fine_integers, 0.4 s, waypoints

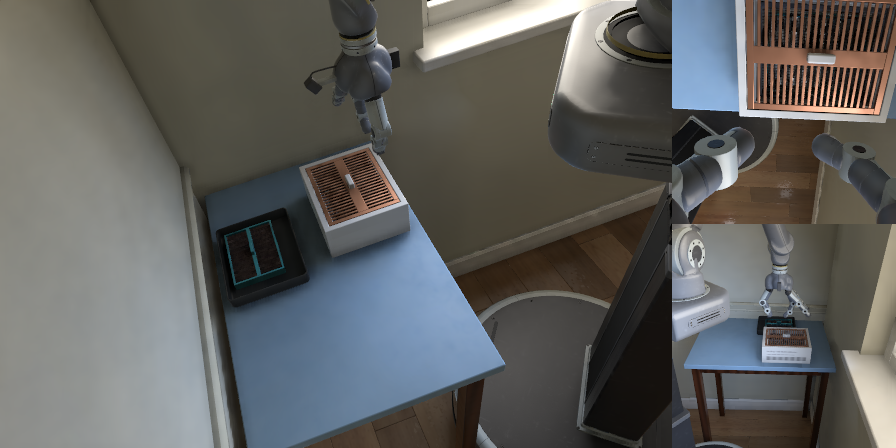R 472 -1 238, 0 0 -100, 65 -76 0, 44, tips 0 -35 176, 30 122 159, 0 32 178, -30 124 157. Base. Camera 151 670 806, 38 -57 -73, -90 -39 -17
47184,-67,23792,29455,10885,-33,4366,0,-3496,17627,3034,12240,15909,0,3201,17820,-3035,12405,15733,0,0,0

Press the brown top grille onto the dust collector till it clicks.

done
